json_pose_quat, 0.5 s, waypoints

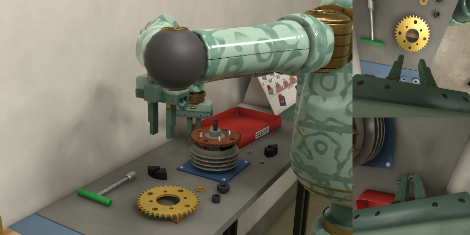R 513 -84 878, -1 0 -100, 94 34 -1, 12. L 359 305 1051, 1 0 -100, -100 1 -1, 34. Base. Camera -196 1081 1402, 53 -79 -32, -83 -56 0
{"right": {"position": [0.513, -0.084, 0.878], "rotation": [0.003, -0.575, -0.818, 0.002], "gripper": 0.012}, "left": {"position": [0.359, 0.305, 1.051], "rotation": [0.001, -0.704, 0.711, -0.002], "gripper": 0.034}, "base": [0.000, 0.000, 0.000]}

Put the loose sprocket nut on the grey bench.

{"right": {"position": [0.513, -0.084, 0.854], "rotation": [0.002, -0.575, -0.818, -0.002], "gripper": 0.009}, "left": {"position": [0.359, 0.306, 1.051]}}
